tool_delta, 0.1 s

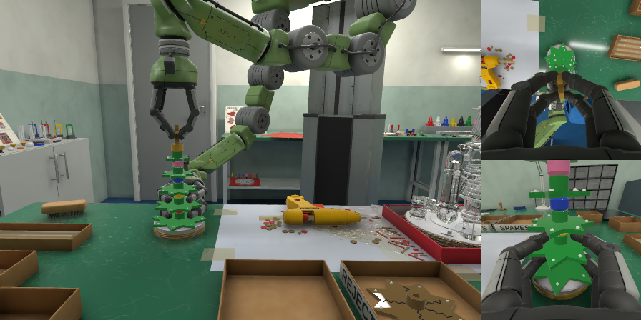R -133 219 618, 4 6 -100, -100 0 -4, 30, tips 18 -23 146, 18 23 146, -18 23 147, -18 -23 147. L -133 53 613, 0 100 0, -100 0 -8, 3, tips 18 7 146, 18 -11 147, -18 -8 146, -18 11 147. Base. Camera 270, 0 18 98, 100 -1 0

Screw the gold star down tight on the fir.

R491497498501499501501t500500500i500500500m500499500r500501500 L501500501500500533497t500490495i500519492m500513494r500484493 B500500500
